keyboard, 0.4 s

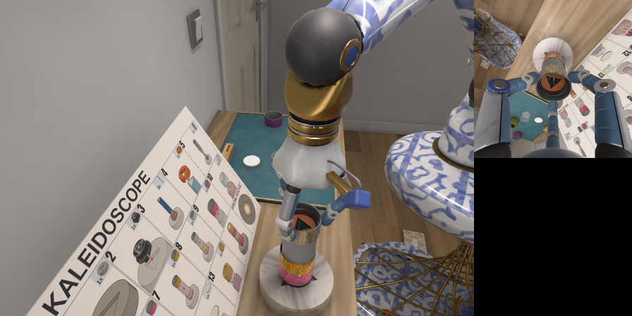R 80 354 311, 0 100 0, -99 0 12, 54, tips 0 -33 146, 30 18 146, -31 18 146. Base. Camera 1364, -3 61 79, 100 5 0

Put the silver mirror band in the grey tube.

> a1 f39 x15
